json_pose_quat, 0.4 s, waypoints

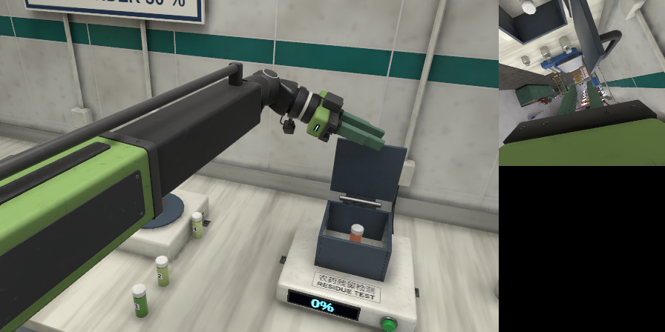R 396 -830 339, -57 -75 -34, 73 -65 21, 25. Camera -127 -260 651, 78 -41 -47, -45 -89 3
{"arm": {"position": [0.396, -0.830, 0.339], "rotation": [0.311, 0.770, 0.279, -0.482], "gripper": 0.025}}

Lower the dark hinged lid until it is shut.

{"arm": {"position": [0.448, -0.863, 0.342], "rotation": [0.313, 0.770, 0.259, -0.492]}}
